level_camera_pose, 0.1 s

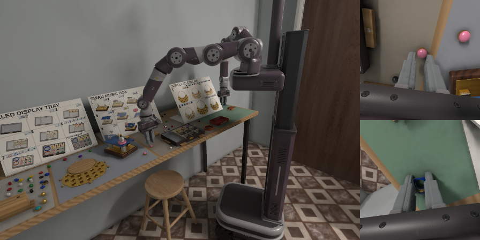R 349 484 1558, 0 100 1, -93 0 -36, 20. L -200 460 899, 1 100 1, -78 1 -63, 18. Base. Camera 497, -3 36 93, 100 7 0
R587621639500600501407500464020 L450615475501600501422501437018 B500500500

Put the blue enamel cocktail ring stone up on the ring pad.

R587615640500600501407500464000
